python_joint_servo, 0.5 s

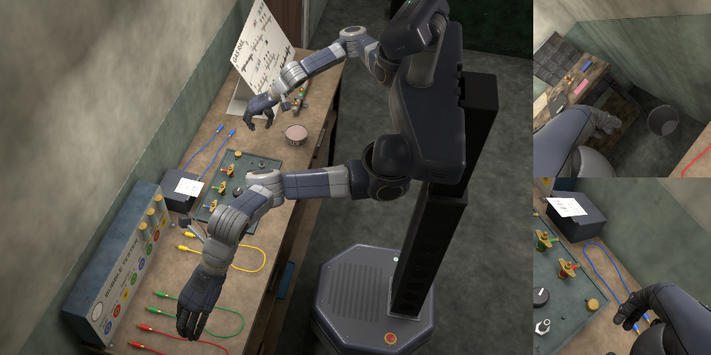R joints 56 69 -91 110 44 -68 44, 495 -168 130, 0 0 -100, 98 21 0, 33, tips 15 24 124, 23 71 125, 7 72 125, -10 40 65, -21 39 59. L joints 15 85 50 74 -62 -90 -12, 452 610 341, 0 0 -100, -41 -91 0, 96, tips 15 12 123, 21 -106 124, 4 -106 125, -13 -107 122, -28 -104 102. Torso joints 646. Base. Camera 166 1071 1428, 16 -61 -78, -98 -21 -3
right.servo_j([0.985, 1.207, -1.593, 1.923, 0.776, -1.189, 0.774])
right.gripper.move(0.033)
right.move_thumb(0.015, 0.024, 0.124)
right.move_index(0.023, 0.071, 0.125)
right.move_middle(0.007, 0.072, 0.125)
right.move_ring(-0.010, 0.040, 0.065)
right.move_little(-0.021, 0.039, 0.059)
left.servo_j([0.269, 1.485, 0.875, 1.291, -1.080, -1.578, -0.217])
left.gripper.move(0.096)
left.move_thumb(0.015, 0.012, 0.123)
left.move_index(0.021, -0.106, 0.124)
left.move_middle(0.004, -0.106, 0.125)
left.move_ring(-0.013, -0.107, 0.122)
left.move_little(-0.028, -0.104, 0.102)
torso.move(0.646)
base.move(0.000, 0.000, 0.000)

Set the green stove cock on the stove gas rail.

right.servo_j([0.435, 1.203, -1.493, 1.641, 0.609, -1.407, 1.181])
right.gripper.move(0.027)
right.move_thumb(0.015, 0.028, 0.124)
right.move_index(0.023, 0.067, 0.125)
right.move_middle(0.007, 0.069, 0.125)
right.move_little(-0.021, 0.039, 0.058)
left.servo_j([0.270, 1.484, 0.876, 1.294, -1.079, -1.579, -0.219])
